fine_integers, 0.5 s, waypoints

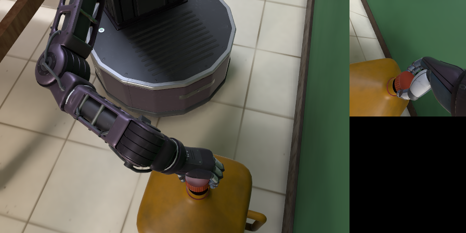R 575 -218 427, 15 -2 -99, 32 95 3, 45, tips 12 9 105, 18 66 105, 3 68 105, -11 63 102, -23 62 92. Camera 763 -378 1108, -43 24 -87, 50 87 0
57518,-21773,42692,4840,29525,127,4539,1228,925,10455,1785,6627,10533,305,6820,10519,-1079,6284,10188,-2311,6249,9185

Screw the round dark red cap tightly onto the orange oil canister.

57617,-21602,41892,4853,29518,126,3025,1436,4526,9449,1704,4757,10123,317,5629,10297,-970,5691,10043,-2307,6214,9185
